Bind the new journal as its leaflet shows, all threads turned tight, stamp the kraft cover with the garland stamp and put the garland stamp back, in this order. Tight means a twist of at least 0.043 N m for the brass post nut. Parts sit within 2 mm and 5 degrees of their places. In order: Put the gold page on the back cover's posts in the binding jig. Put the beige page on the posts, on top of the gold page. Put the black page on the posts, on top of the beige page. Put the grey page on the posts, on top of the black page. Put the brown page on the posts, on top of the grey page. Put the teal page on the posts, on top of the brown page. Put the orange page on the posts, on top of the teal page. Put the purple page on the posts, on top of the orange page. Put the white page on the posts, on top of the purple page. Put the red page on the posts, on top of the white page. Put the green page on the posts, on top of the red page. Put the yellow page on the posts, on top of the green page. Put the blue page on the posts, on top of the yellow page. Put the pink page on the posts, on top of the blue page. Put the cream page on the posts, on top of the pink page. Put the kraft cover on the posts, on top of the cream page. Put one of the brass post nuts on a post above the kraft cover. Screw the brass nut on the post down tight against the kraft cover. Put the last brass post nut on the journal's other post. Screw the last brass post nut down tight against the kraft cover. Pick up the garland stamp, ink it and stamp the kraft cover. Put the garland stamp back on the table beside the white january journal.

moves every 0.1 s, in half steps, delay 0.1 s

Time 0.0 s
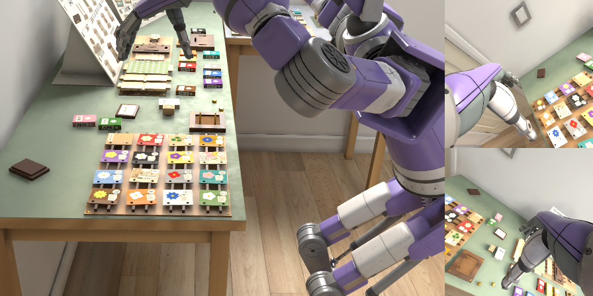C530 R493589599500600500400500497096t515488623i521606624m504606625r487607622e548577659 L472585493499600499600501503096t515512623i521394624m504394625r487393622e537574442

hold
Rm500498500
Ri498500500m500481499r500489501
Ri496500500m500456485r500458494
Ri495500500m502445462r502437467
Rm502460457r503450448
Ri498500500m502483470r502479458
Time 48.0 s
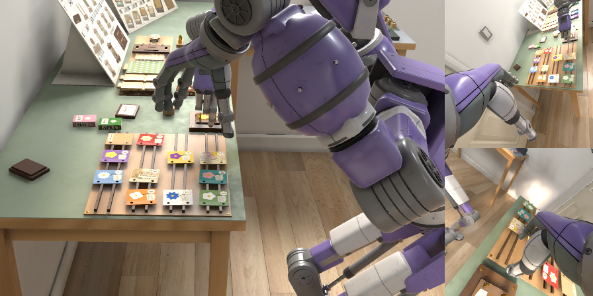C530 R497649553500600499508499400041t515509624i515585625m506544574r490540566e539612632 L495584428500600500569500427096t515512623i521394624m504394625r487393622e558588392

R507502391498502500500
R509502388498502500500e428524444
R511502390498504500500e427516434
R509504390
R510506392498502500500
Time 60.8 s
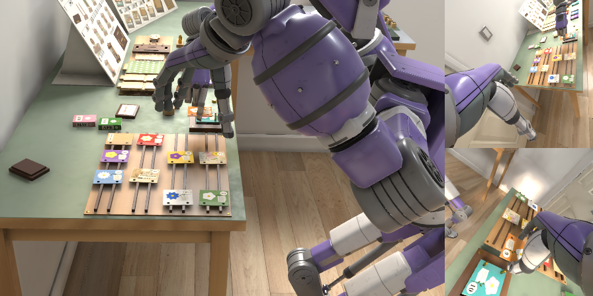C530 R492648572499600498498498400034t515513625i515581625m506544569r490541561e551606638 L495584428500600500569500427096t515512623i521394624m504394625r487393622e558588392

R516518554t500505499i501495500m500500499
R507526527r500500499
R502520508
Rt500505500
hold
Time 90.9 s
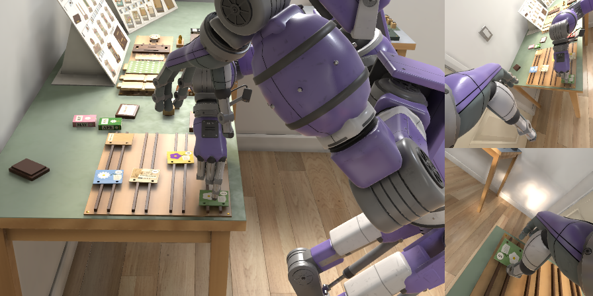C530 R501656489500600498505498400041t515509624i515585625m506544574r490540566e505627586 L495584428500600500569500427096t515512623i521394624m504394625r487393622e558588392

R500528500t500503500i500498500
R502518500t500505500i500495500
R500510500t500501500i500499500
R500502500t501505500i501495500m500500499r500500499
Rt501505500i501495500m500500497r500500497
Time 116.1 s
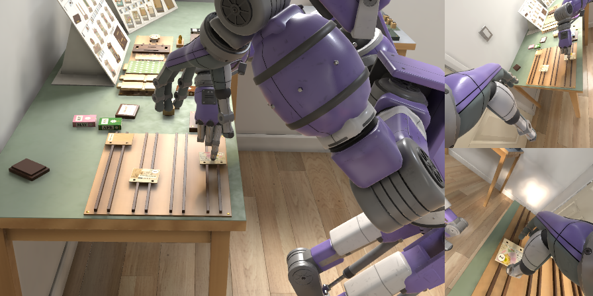C530 R499657531500600498504498400041t514508624i515585625m506543574r490540566e527623621 L495584428500600500569500427096t515512623i521394624m504394625r487393622e558588392

R500530500t500503500i500498500
R500518500t500502500
R500508500t501505500i501495500m500500498r500500498
Ri500497500m500500501r500500501
Rt500504500i500496500m500500499r500500499
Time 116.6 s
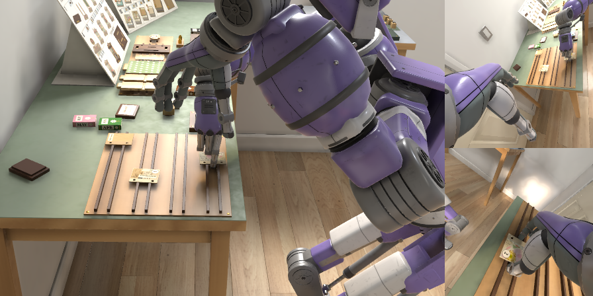C530 R499661531500600498504498400035t515512624i515582625m506543573r490540565e528624621 L495584428500600500569500427096t515512623i521394624m504394625r487393622e558588392

Rt500504500i500495500m500500497r500500498
Rt500505500
Ri500495500m500500497r500500497
Rt500506500m500500497r500500497
R500496500
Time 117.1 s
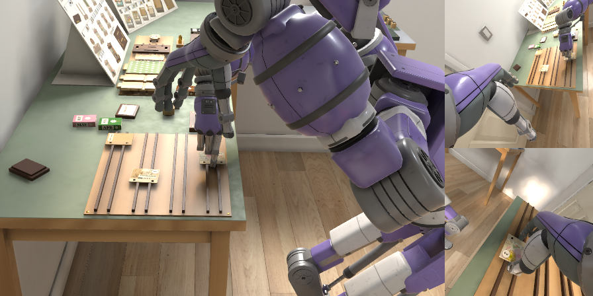C530 R499661531500600498504498400034t515513624i515580626m506544569r490540562e528624621 L495584428500600500569500427096t515512623i521394624m504394625r487393622e558588392

R500476502t501505500r500501498
R500454506
R497440530r500501500
R494440559500502500500t500504499
R493462584
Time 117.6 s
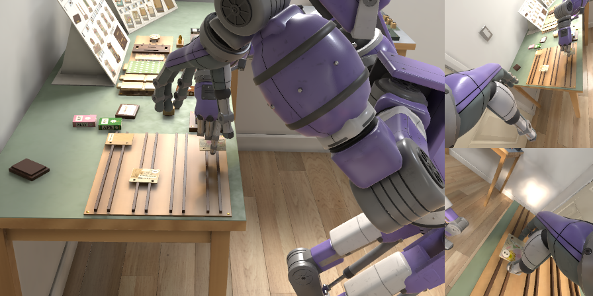C530 R499650537500600498504498400034t515513625i515581626m506544568r490542560e530619625 L495584428500600500569500427096t515512623i521394624m504394625r487393622e558588392

R491484601500502500500
R490500606500502498500e572462550
R490502608501502498500t499503500i501497499
R488500608502504500500t499502500m500500501r500499501
R490502608i500498500m500500502r500499502
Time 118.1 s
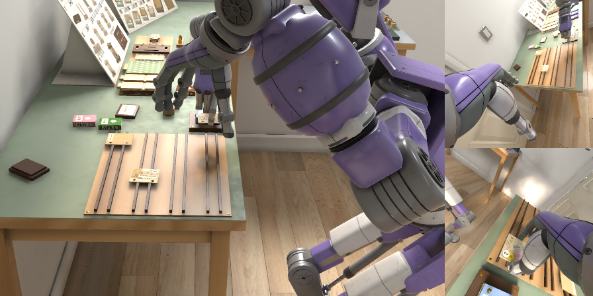C530 R496648563500600498501498400034t514512624i515580625m506544568r490541561e548609637 L495584428500600500569500427096t515512623i521394624m504394625r487393622e558588392

R490504598i500498500
R492510582500502500500t500504500i500497500
R495518553t501505500i501495500
R499526527m500500499r500500499
R498520507m500500498
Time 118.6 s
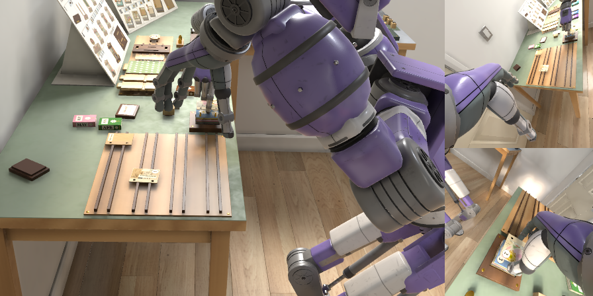C530 R495652581500600497500497400034t515513624i516580625m506544570r490541562e557605640 L495584428500600500569500427096t515512623i521394624m504394625r487393622e558588392

R499508502502500500500t500505500
hold
Rt500504500
Ri500496500
R500502498500502500500m500500501
hold
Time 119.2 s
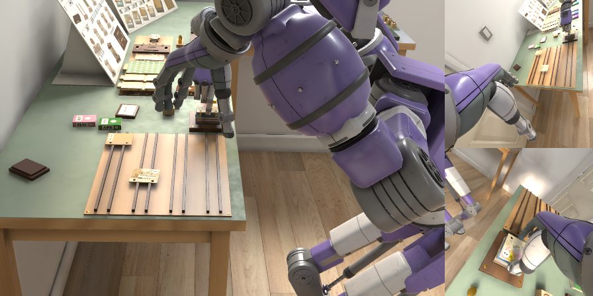C530 R495653581500600498500498400034t515513624i516580626m506544568r490541561e556605640 L495584428500600500569500427096t515512623i521394624m504394625r487393622e558588392

R500506500500502500500t500505500i500495500
R500508500m500500499r500501499
R500510500
R500508500
R500508500
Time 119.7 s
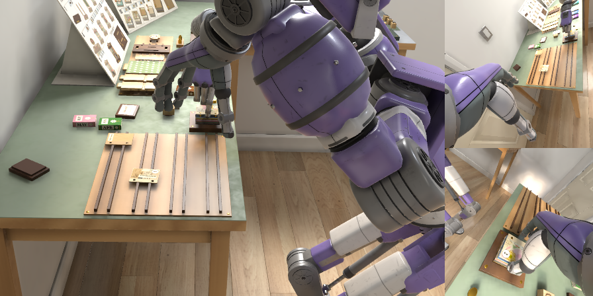C530 R495654581500600498499498400034t515513625i515580626m506543568r490542560e557605640 L495584428500600500569500427096t515512623i521394624m504394625r487393622e558588392

R500508500
hold
hold
Rt500504499i500496499
Rt500503500m500500501r500500501
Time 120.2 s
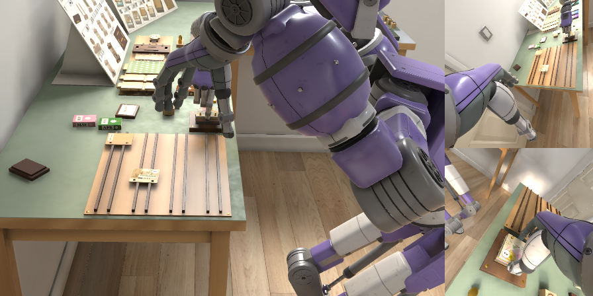C530 R495656581500600498499498400034t515513625i515580626m506543568r490542560e557605640 L495584428500600500569500427096t515512623i521394624m504394625r487393622e558588392

Ri500497500r500499501
Ri500498500m500500502r500499502
hold
Rt500501500i500499500m500500501r500501500
Rt500499500i500499500m500500499r500501499
Rt500498500i500501500
Rt500498500i500502500
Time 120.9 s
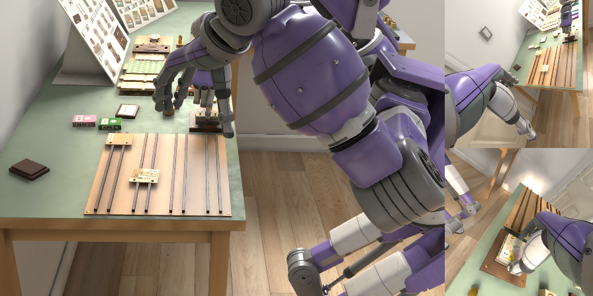C530 R495656581500600498499498400036t514511625i515581625m506543569r490542561e557605640 L495584428500600500569500427096t515512623i521394624m504394625r487393622e558588392

Rt500497500i500503500
Ri500503500
Rm500500503r500499502
Rm500500504r500499503
R495480489m500500504r500499504
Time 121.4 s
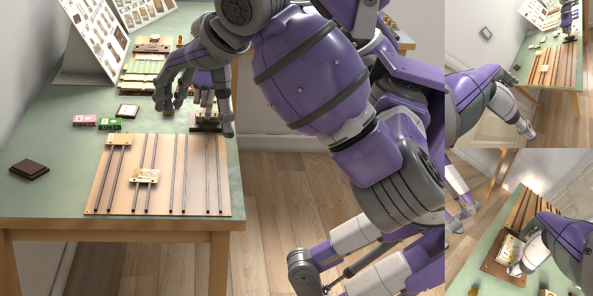C530 R495656581500600498499498400040t515509625i515585625m506543571r490541563e557605640 L495584428500600500569500427096t515512623i521394624m504394625r487393622e558588392

R489452474
R476454446m500500502
R464478416500498500500e424534470
R453496396e406540456
R452500394500498500500
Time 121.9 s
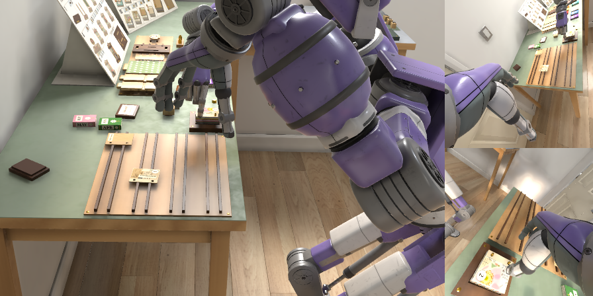C530 R488648566500600498500498400041t515508625i515585625m506543574r490540566e542611634 L495584428500600500569500427096t515512623i521394624m504394625r487393622e558588392

R454502392500498500500
R455504396500498500500
R454504392
R452502393498498500500e420514421
R452502393499496502500e425506418
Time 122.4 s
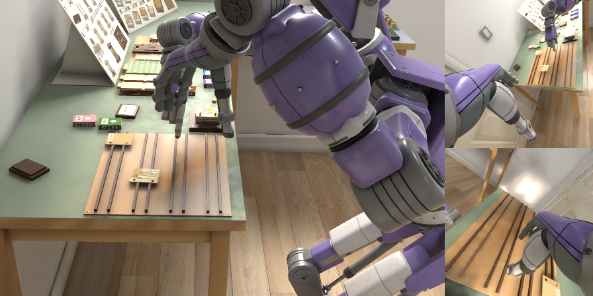C530 R476649538501600498502498400041t514508625i515585625m506543574r490540566e520619616 L495584428500600500569500427096t515512623i521394624m504394625r487393622e558588392

R452502393
R454504394
R456508400500498502500
R464518416
R475526440
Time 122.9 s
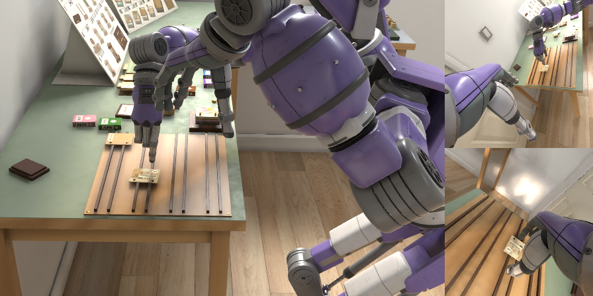C530 R464651513501600499504499400041t514508625i515585625m506543574r490540566e505620593 L495584428500600500569500427096t515512623i521394624m504394625r487393622e558588392

R484524469498500500500
R493514489
R498504499
hold
hold
R500512500
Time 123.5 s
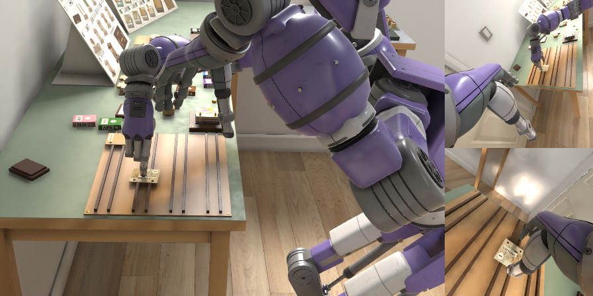C530 R462654508500600498504498400041t514508625i515585625m506543574r490540566e504621589 L495584428500600500569500427096t515512623i521394624m504394625r487393622e558588392

R500526500
R500534500
R500532500i500499500
R500522498t500504500i500495500
R500512500
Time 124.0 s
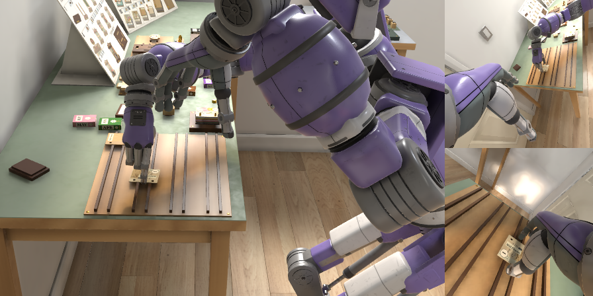C530 R462660508500600498504498400040t514508625i515584625m506543574r490540566e505624589 L495584428500600500569500427096t515512623i521394624m504394625r487393622e558588392

R500504500i500497500
Rt501500500i500498500
Rt501503500i501495500m500500498r500500498
Rm500500497r500500497
Rt500505500i501495500m500500497
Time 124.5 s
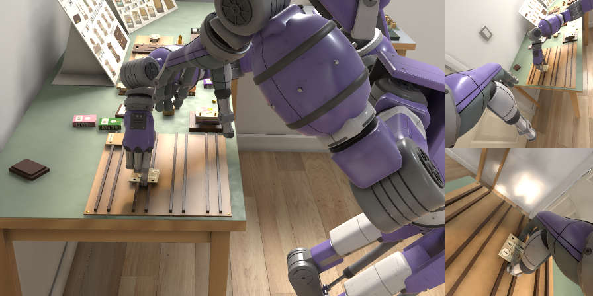C530 R462661508500600498504498400035t515511625i515580626m506543573r490540564e505625589 L495584428500600500569500427096t515512623i521394624m504394625r487393622e558588392

Rt500506499m500500497r500500497
Rm500500497
R500482502t500505499i500495499m500500497r500501498e494484501
R501456504t500503500i500496499
R510438524500498500500t500502500
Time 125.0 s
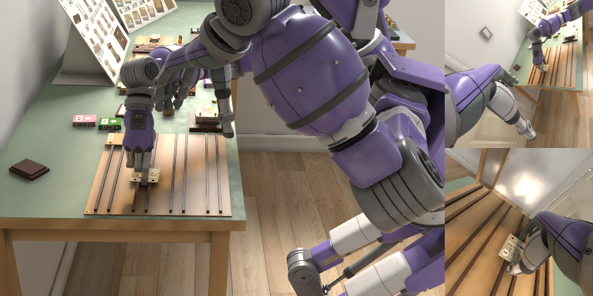C530 R462659509500600498504498400034t515512624i515579625m506543568r490541561e504622589 L495584428500600500569500427096t515512623i521394624m504394625r487393622e558588392

R524438554i500498500m500500501r500500501
R535458582500498500500i500498500
R541482597500498500500t500505500i500497500
R546496606t500506500i500495500e557496593
R548500607500496498500m500500499e562492591
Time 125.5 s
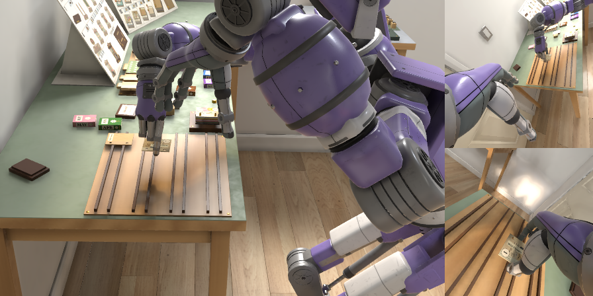C530 R470648526499600498506498400035t515512624i515580625m506543569r490541561e513619607 L495584428500600500569500427096t515512623i521394624m504394625r487393622e558588392

R548500607t500504500r500500499
R548502607501496498500t500503500
R546502608i500496500
R548502607t500502500i500497500m500500501r500500501
R548502607500498498500i500498500m500500502
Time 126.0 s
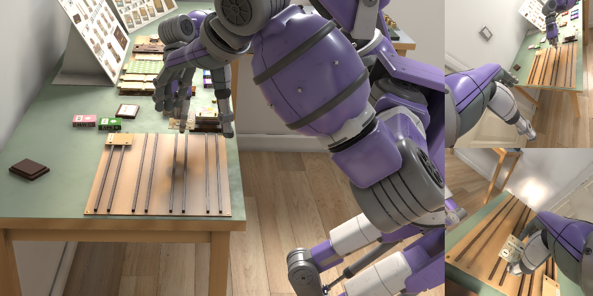C530 R482648553500600498508498400035t515511624i515579626m506543568r490541560e532616627 L495584428500600500569500427096t515512623i521394624m504394625r487393622e558588392

R548500607500496500500r500500502
R544502600t500503500m500500502
R540506593t500504500i501497500m500500501
R527516567501498498500i501496500
R515526535m500500499
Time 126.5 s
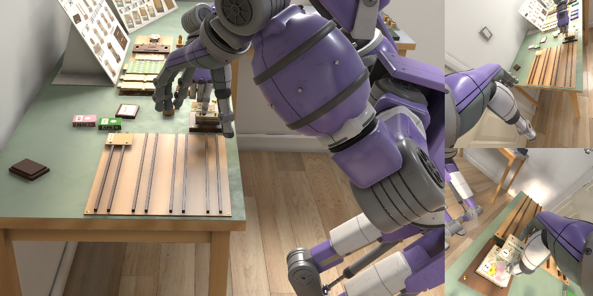C530 R494649578499600498510498401035t515512624i515580626m506543571r490541563e552608638 L495584428500600500569500427096t515512623i521394624m504394625r487393622e558588392

R505524513
Rr500500499
hold
hold
R500502500t500503500i500497500
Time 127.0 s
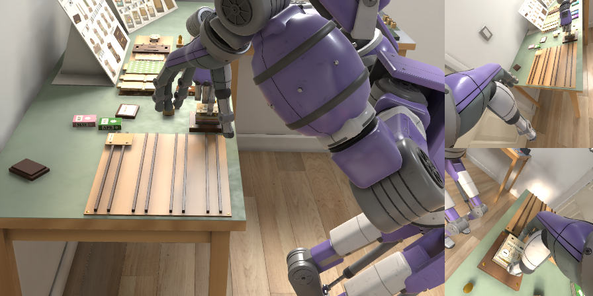C530 R495653581500600498511498401035t515511624i515579626m506543570r490541562e553608639 L495584428500600500569500427096t515512623i521394624m504394625r487393622e558588392

R500504500500502500500r500500501
R500508500
R500508500500502500500
R500510500
R500510500
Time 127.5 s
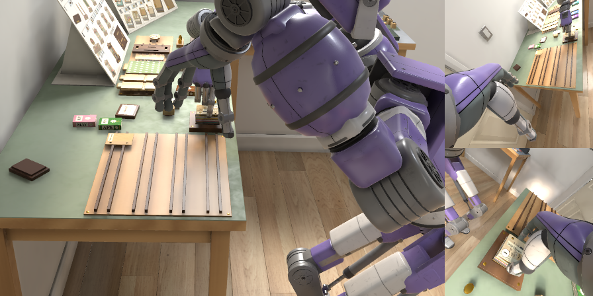C530 R495654581500600498509498400035t515511624i515579626m506543570r490541563e554608639 L495584428500600500569500427096t515512623i521394624m504394625r487393622e558588392

R500508500
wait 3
Rt500501500i500498500
Rt500501500i500500501
Rt500499500i500501500
Rt500498500i500502500
Rt500497500i500502499
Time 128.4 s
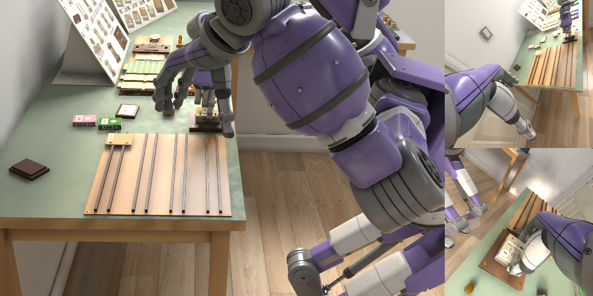C530 R495655581500600498509498400036t515511624i515581626m506543570r490541563e554608639 L495584428500600500569500427096t515512623i521394624m504394625r487393622e558588392

Rt500497500i500503500
Rt500499500i500504500m500500502r500500501
Ri500503500m500500503r500499502
R493486496t500499500i500502500m500500503r500499503
R481460488m500500502e478498493
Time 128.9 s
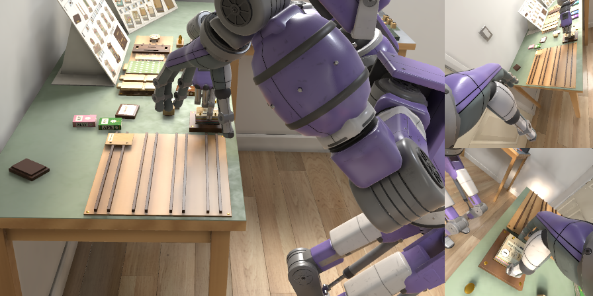C530 R495655581500600498509498400041t515508624i515585626m506543572r490541564e553608639 L495584428500600500569500427096t515512623i521394624m504394625r487393622e558588392

R459454475
R432472460500502500500m500500501
R417496449
R407502443500502500500
R407502443500504500500
